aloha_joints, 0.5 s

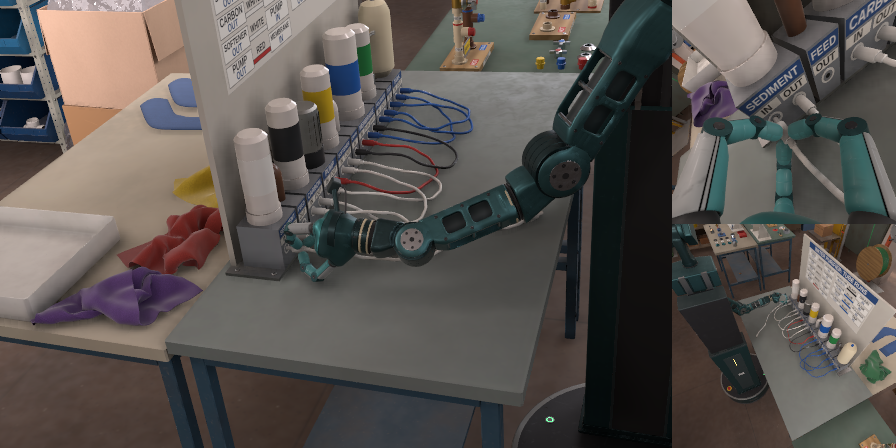R joints 62 25 49 49 34 105, 244 -603 43, -26 -85 -46, -39 53 -75, 10, tips 0 -11 135, 12 7 135, -13 8 135. Torso joints 703. Base. Camera 1420 10 850, -79 -36 -50, -35 93 -12
[1.081, 0.440, 0.848, 0.847, 0.595, 1.833, 0.07, 0.000, -0.011, 0.135, 0.012, 0.007, 0.135, -0.013, 0.008, 0.135, 0.703, 0.000, 0.000, 0.000]

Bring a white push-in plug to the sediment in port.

[1.088, 0.455, 0.824, 0.831, 0.597, 1.852, 0.00, 0.000, -0.009, 0.134, -0.008, 0.003, 0.120, 0.007, 0.002, 0.119, 0.703, 0.000, 0.000, 0.000]
